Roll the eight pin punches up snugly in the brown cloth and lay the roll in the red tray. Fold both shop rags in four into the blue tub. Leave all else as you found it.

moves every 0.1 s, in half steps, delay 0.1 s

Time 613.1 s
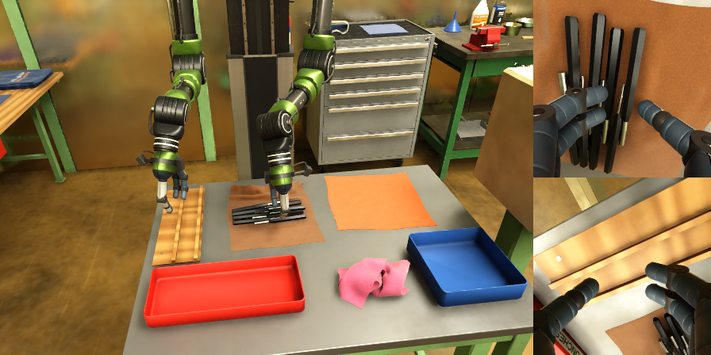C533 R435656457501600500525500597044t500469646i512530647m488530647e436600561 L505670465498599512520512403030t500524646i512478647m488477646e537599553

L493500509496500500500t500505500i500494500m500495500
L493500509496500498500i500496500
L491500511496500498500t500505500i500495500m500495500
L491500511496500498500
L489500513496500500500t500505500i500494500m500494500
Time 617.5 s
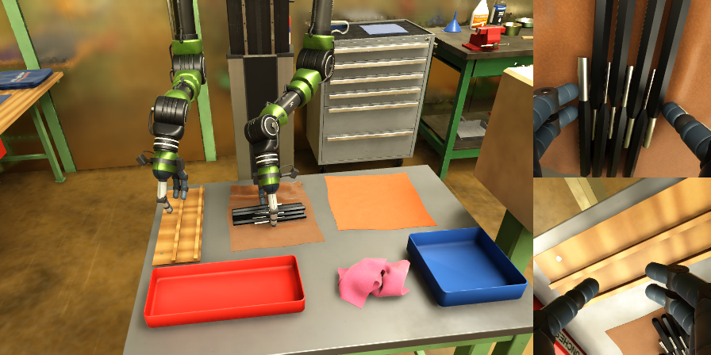C533 R435656457501600500525500597044t500469646i512530647m488530647e436600561 L498677470499600501520501402079t500547646i512452647m488450646e537600559

Lt500495500i500505500m500507500
L502500498t500496500
L502500498t500495500i500505500m500507501
hold
Li500505500m500507500
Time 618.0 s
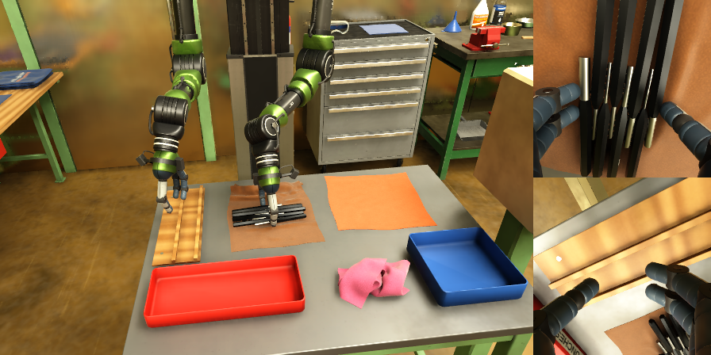C533 R435656457501600500525500597044t500469646i512530647m488530647e436600561 L498677470499600501520502402076t500545646i512453647m488451647e537600559

hold
hold
Lt500496500
Lt500499500i500503500m500505500
Lt500504500i500499500m500501500
Lt500505500i500498500m500499500
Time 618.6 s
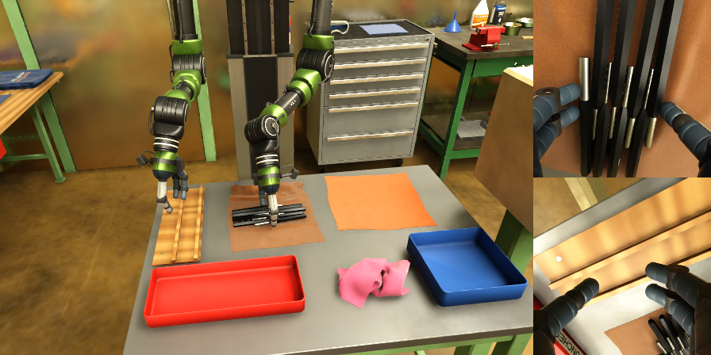C533 R435656457501600500525500597044t500469646i512530647m488530647e436600561 L498677469499600502520502402076t500545646i512453647m488452646e537600559

Lt500505500i500498500
L500498502t500502500i500498500
L500492502i500499500
L500484502m500501501
L502476500m500502501
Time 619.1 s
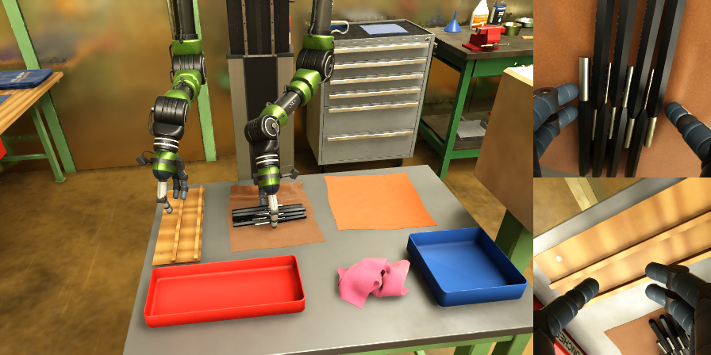C533 R435656457501600500525500597044t500469646i512530647m488530647e436600561 L498677469499600501520502402083t500550646i512451647m488450646e537600559

L502470500m500501500
R504500502500498502500t500503499i500498499m500497499 L506472495500502500500i500501500
R512502499500494502500t500507499i500496500m500495499 L507480493t500496500i500504500m500503500
R524504496500490500500t500503500i500498500m500498500 L513486487500504500500i500505500m500505500
R537508491500488500500t500508498i500494499m500493499 L518490480502504500500t500496500
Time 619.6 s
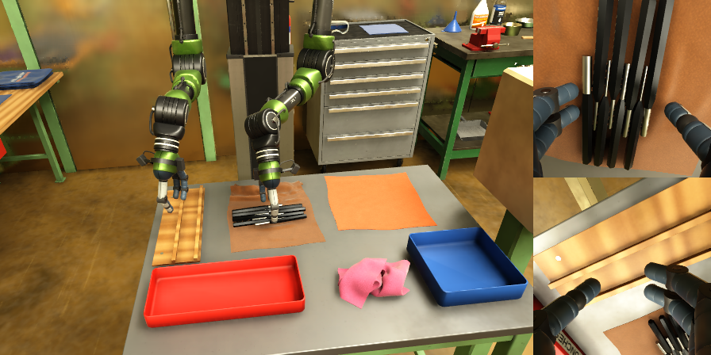C533 R435656457500600500524500597039t500472645i512528646m488527646e436600561 L498672469499600501520501402080t500549646i512452647m488452647e537600559

R551512488500486500500t500499500i500499500m500500501 L526492474502504500500t500496500i500505500m500505500
R565516484500486500500t500498501 L531494469502504500500t500496500m500504500
R575520483500484500500t500497501i500500501m500501500 L535496465502504500500t500496500i500505500m500505500
R581522481500484500500 L537496461502504500500t500495500i500504500m500504500
R585522481502484500500t500502500m500498500 L537496459502504500500t500495500i500505500m500505500
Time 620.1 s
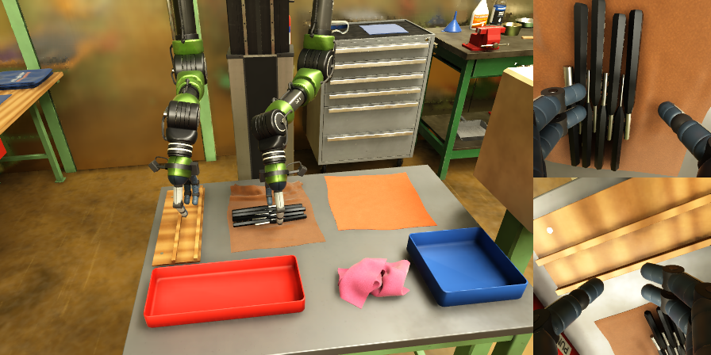C533 R445659454500600500515500599035t500474645i512526646m488525647e438600558 L503671464500600503517503401067t500543646i512459647m488459647e537599556

R586524478502486500500t500507498i500496499m500494499 L537496461502504500500t500495500i500504500m500504500
R583524481502486498500t500502500i500498500m500498500 L535498463502504500500t500495500i500505500m500505500
R577522481500486498500t500508498i500492498m500493498 L531496465500504502500t500498500i500501500m500501500
R569520482500486498500t500499501i500499500m500499500 L527498469500504500500t500495499i500504499m500504499
R565520482500488500500t500498501m500502501 L522498472t500499500i500501500m500501500
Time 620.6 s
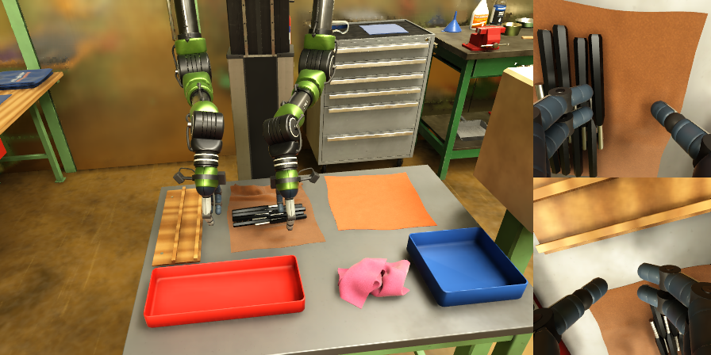C533 R462664450500600502504498600026t500478644i512522646m488521646e442598550 L510671455500600504514505401055t500536646i512465647m488465647e537598551

R561518483500488500500i500502501m500503501 L518500474t500496499i500503500m500503500
R559518483502490500500 L516502477t500497500i500503500m500503500
R559518481502490500500 L514504477t500495500i500505500m500505500
R557518481502490500500 L514504477t500496500i500505500m500505500
R553518483502490500500t500502500i500499500m500499500 L512506479t500495500i500505500m500505500
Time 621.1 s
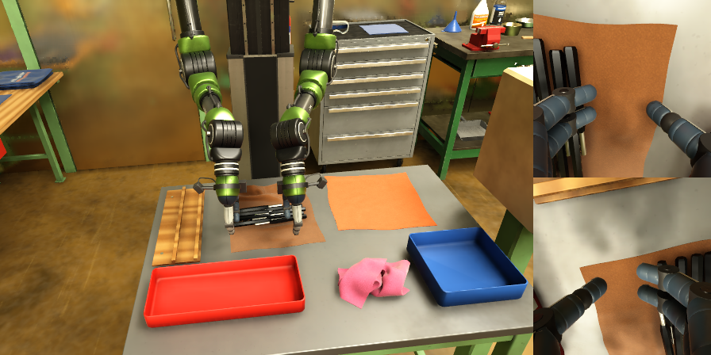C533 R474668446499600503496497600028t500477645i512522646m488522646e447595543 L514671450500600504513504401046t500531645i512469646m488469646e537597546

R547518484500490498500t500506498i500496499m500496499 L511508483t500495500i500505500m500505500
R539518489500490498500t500502500i500498500m500498500 L509508485t500496500i500505500m500505500
R529518491502490498500t500499500i500500501m500500501 L507508489t500496500i500505500m500505500
R518516496502492500500i500501501m500501501 L505510494t500499500i500501500m500501500
R510516499m500501500 L502512498t500497499i500502499m500502499
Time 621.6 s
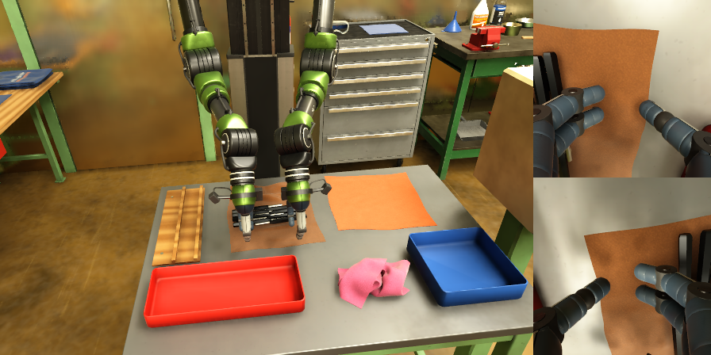C533 R483672443500600504489496599024t500479645i512520647m488520646e452591536 L516673446500600504513504401031t500525645i512476646m488476646e537595542

R504514502 L500512500t500498500i500502500m500502500
Lt500498500
Lt500496499i500503500m500503500
R498500502 Lt500500501i500501500m500501500
Lt500498500i500501500m500501500
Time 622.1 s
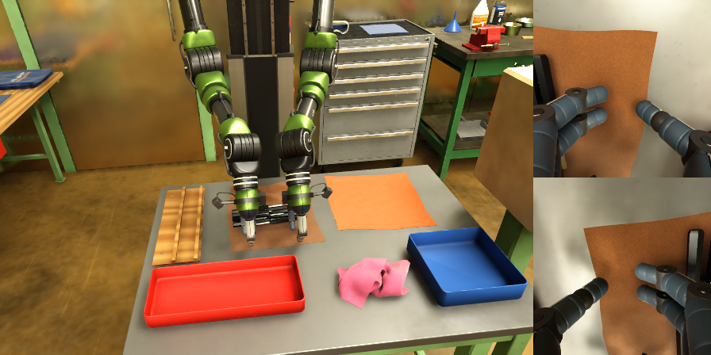C533 R485675442499600504487496599026t500478645i512521647m488521647e453589534 L516675445500600504513504401025t500521645i512479646m488479646e537595541

Lt500502501i500500501m500499501
hold
hold
hold
R498498502
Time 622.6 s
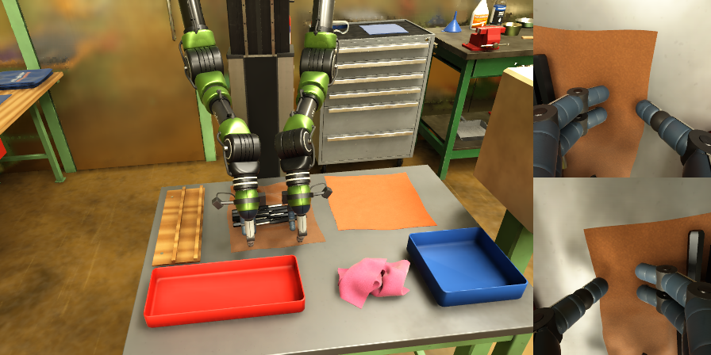C533 R485675442499600504487496599026t500478645i512521647m488521647e453589534 L516675445500600504513504401026t500522646i512479647m488478647e537595541

hold
hold
hold
hold
hold
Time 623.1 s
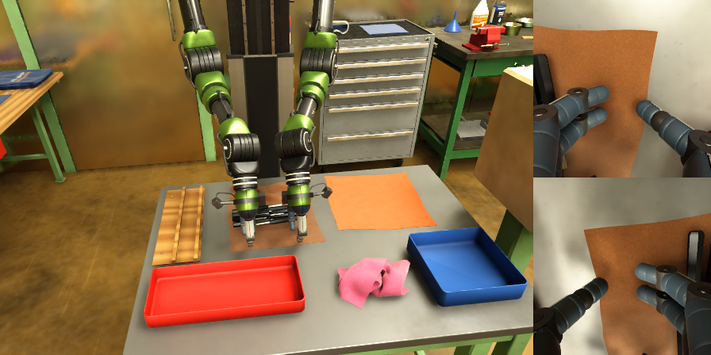C533 R484675442499600504487496599026t500478645i512521647m488521647e453589534 L516675445500600504513504401026t500522646i512479647m488478647e537595541

hold
L500500502
R500506500 L500506502
R500512498 L500512502
R500514498 L500514502
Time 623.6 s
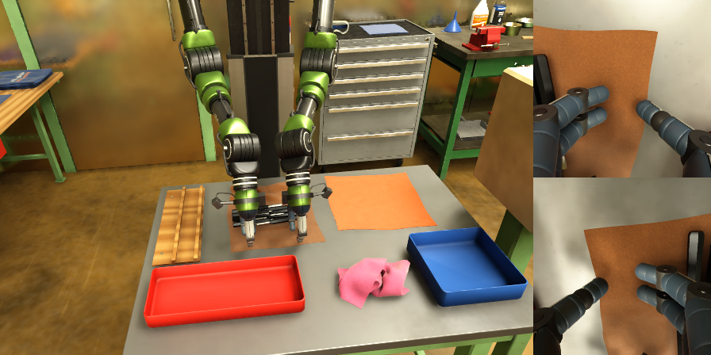C533 R484675442499600504487496599026t500478645i512521647m488521647e453589533 L516675445500600504513504401026t500522646i512479647m488478647e537595541

R500510498 L500512502
R500506500 L500508502
R500504502
Rt500500501
Rt500499501
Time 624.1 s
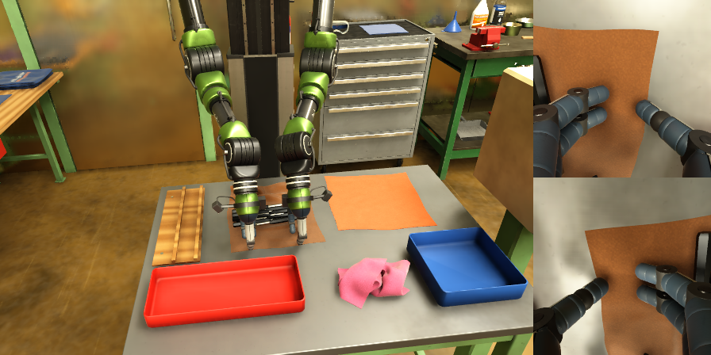C533 R484678442499600504487496599025t500478645i512521647m488521647e453588532 L516677445500600504513504401026t500522645i512479647m488478647e536595540

L500504502
hold
hold
hold
Rt500498501
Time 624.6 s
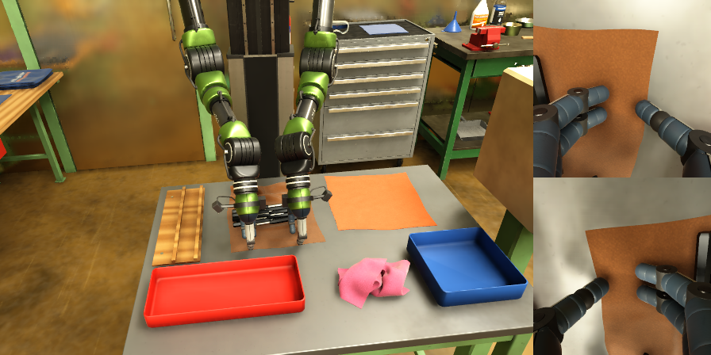C533 R484678442499600504487496599025t500479645i512521647m488521647e453588532 L516678445500600504513504401025t500521645i512479647m488478647e536595540

Lt500502501
hold
R498504504
Rt500501500i500497499m500498500 L500504504t500500501i500501499m500502499
R499504506t500506498i500494498m500495498 L501504506
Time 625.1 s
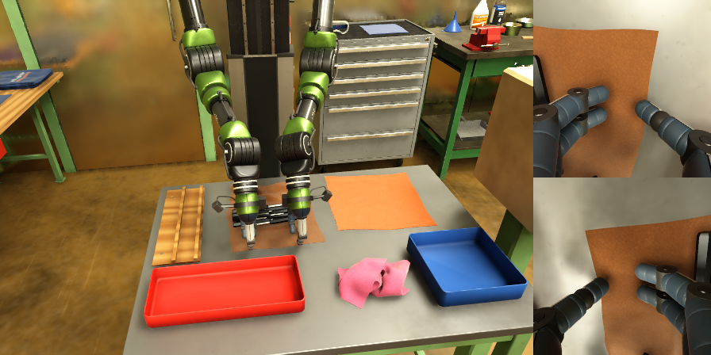C533 R484677442499600504487496599025t500479645i512521647m488521647e453588532 L516677445500600504513504401025t500521645i512479647m488478647e536595540

R499504508t500503499i500497499m500498499 L499504508t500498499i500503499m500503499
Rt500510497i500492498m500492498 L499504510t500491497i500508498m500508498
R499502510t500498501i500501501m500501501 L499504510t500485494i500512496m500512496
Rt500505499i500495499m500495499 L501502510t500480491i500517494m500517494
R499500510t500498502i500500501m500500501 Lt500505503i500497502m500497502
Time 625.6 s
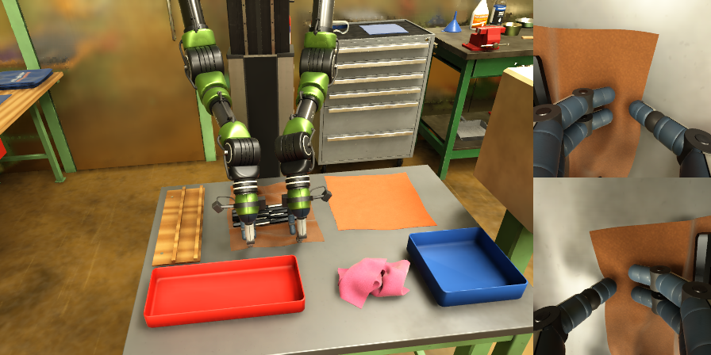C533 R484678442499600504487496599011t500486643i512514645m488515645e453589532 L516678446500600504513504401009t500512642i512487644m488486645e537595541

Rt500502500i500497499m500497499 L499498506t500500502i500501501m500501501
R499500510t500511496i500490497m500490497 L499498506t500508506i500495504m500495504
R499500510t500521490i500483493m500483493 L499498508t500501503i500500502m500501502
R499498508t500519490i500484493m500484493 L499500510t500500503i500501502m500501502
R499498508t500493506i500503504m500503504 L499502510t500498502i500504501m500504501
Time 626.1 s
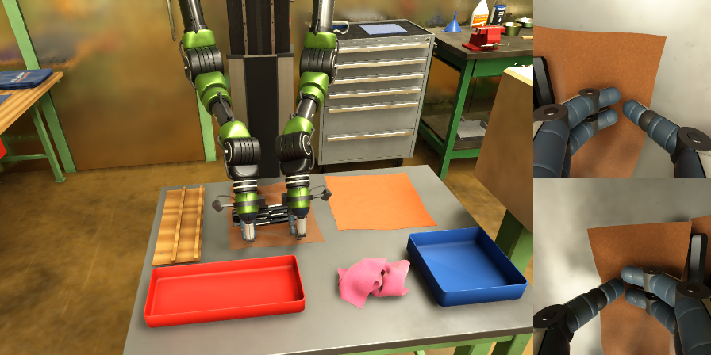C533 R484678444499600504487496599000t500497640i512505643m488506643e453590534 L516678447500600504513504401003t500510644i512489646m488489646e537595542

Rt500492507i500503504 L499502510t500497501i500505500m500505500
Rt500494505i500502503m500502503 Lt500496501i500506500m500506500
R500500504t500500502i500498501m500498501 Lt500495500i500506499m500506499
Rt500502502i500496501m500497501 Lt500495500i500506500m500506500
Rt500503501m500496500 Lt500493496i500507497m500506497
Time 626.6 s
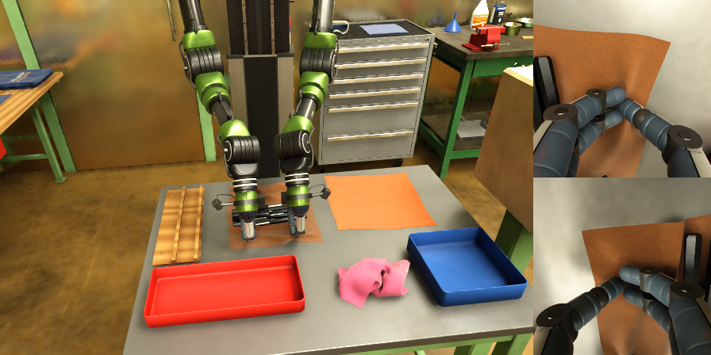C533 R484678444499600504487496599000t500493644i512506646m488507646e452590535 L516677448500600504513504401000t500505646i512495647m488495647e537596543

R498502504t500504500i500495500m500495500 Lt500483491i500515493m500514493
Rt500504500m500494500 Lt500475484i500522488m500521488
Rt500507497i500493497m500494498 Lt500474484i500521488m500521489
Rt500518490i500485492m500486492
Rt500526484i500478488m500479488 Lt500477485m500520489
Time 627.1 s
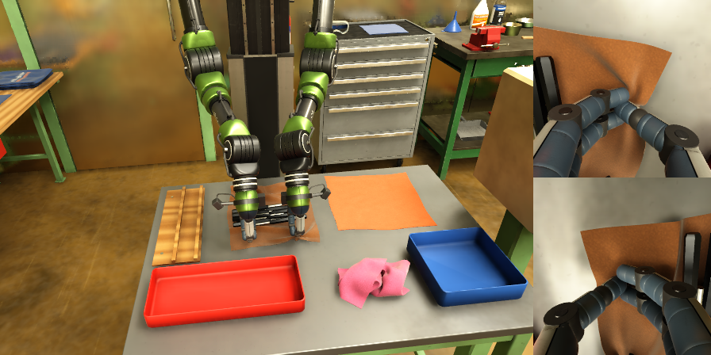C533 R484677444500600504487496599000t500496646i512503648m488504648e452590535 L516678448500600504513504401000t500501644i512498647m488498646e537596543

Rt500525484i500478488
hold
hold
hold
Ri500481489
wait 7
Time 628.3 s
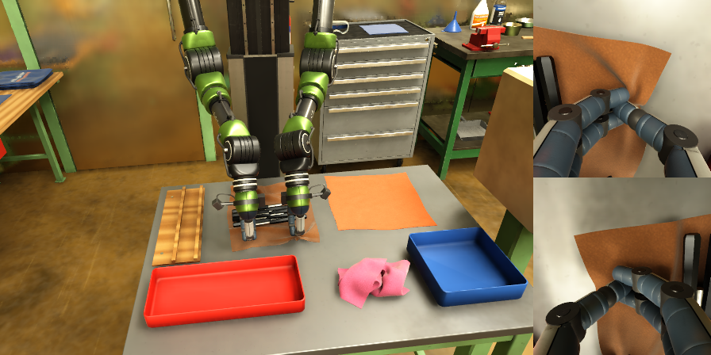C533 R484678445499600504487496599000t500500644i512500646m488501646e452590535 L516678448500600504513504401000t500500644i512498646m488498646e537596543

hold
hold
hold
hold
hold
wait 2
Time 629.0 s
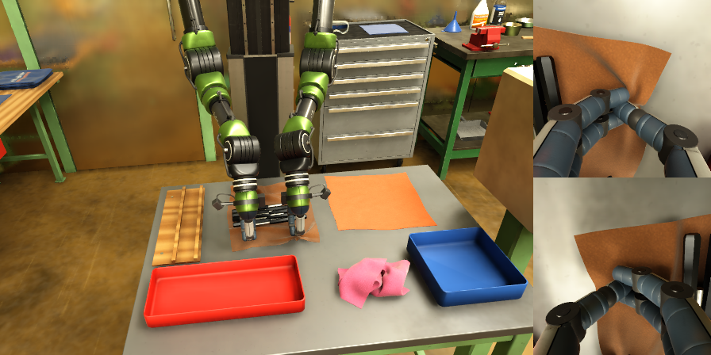C533 R484678445499600504487496599000t500500644i512500646m488501646e452590535 L516678448500600504513504401000t500500644i512498646m488498646e537596543

hold
hold
hold
hold
hold
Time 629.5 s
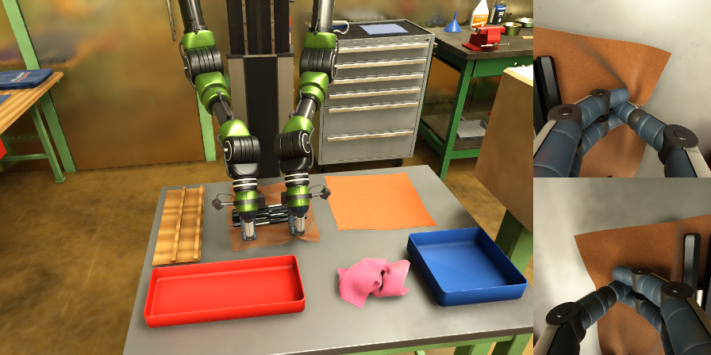C533 R484678445499600504487496599000t500500644i512500646m488501646e452590535 L516678448500600504513504401000t500500644i512498646m488498646e537596543

hold
hold
hold
hold
hold
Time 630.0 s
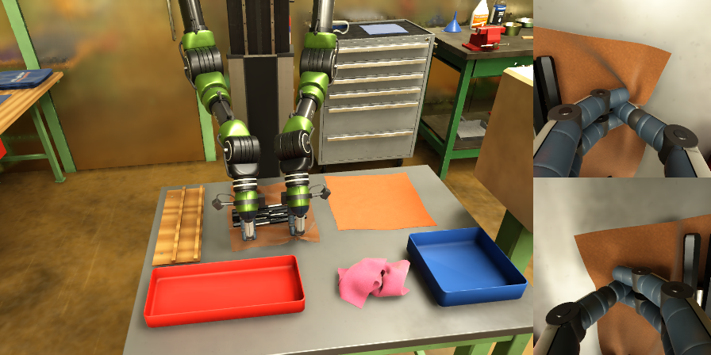C533 R484678445499600504487496599000t500500644i512500646m488501646e452590535 L516678448499600504513504401000t500500644i512498646m488498646e537596543

hold
hold
hold
hold
hold
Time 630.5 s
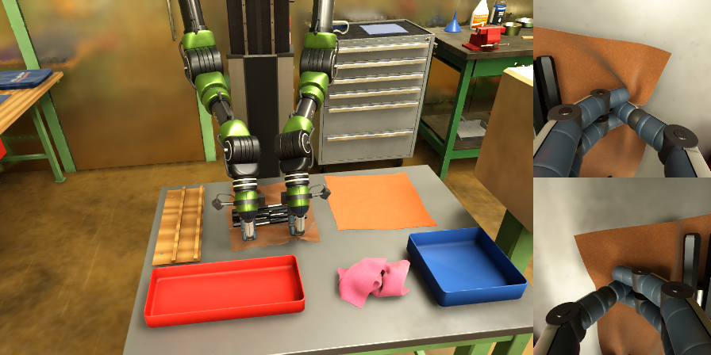C533 R484678445499600504487496599000t500500644i512500646m488501646e452590535 L516678448499600504513504401000t500500644i512498646m488498646e537596543

hold
hold
hold
hold
hold
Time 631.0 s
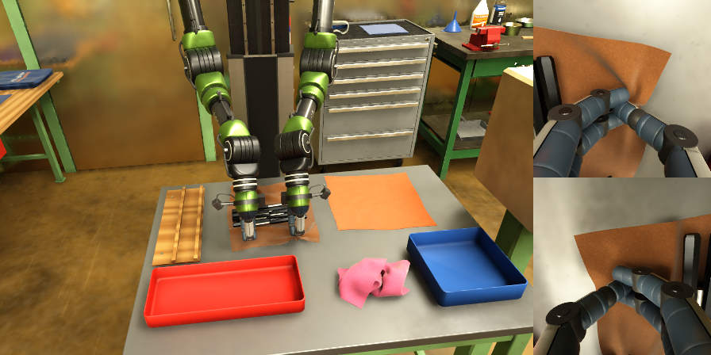C533 R484678445499600504487496599000t500500644i512500646m488501646e452590535 L516678448499600504513504401000t500500644i512498646m488498646e537596543

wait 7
R500494502 L502496504
R500488502 L502490504
hold
R500490500 L500490502
hold
